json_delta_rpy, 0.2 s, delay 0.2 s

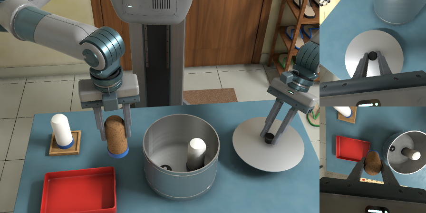R 681 -16 232, -1 0 -100, -26 97 1, 49. L 519 403 73, 38 -32 -87, -64 -77 0, 29. Base. Camera 1305 170 965, -70 -8 -71, -10 99 -2

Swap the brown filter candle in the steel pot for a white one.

{"right": {"position": {"x": 16.3, "y": -32.2, "z": -23.8}, "rotation": {"roll": 0.2, "pitch": 0.1, "yaw": -3.8}, "grip": 0.31}, "left": {"grip": 0.00}}
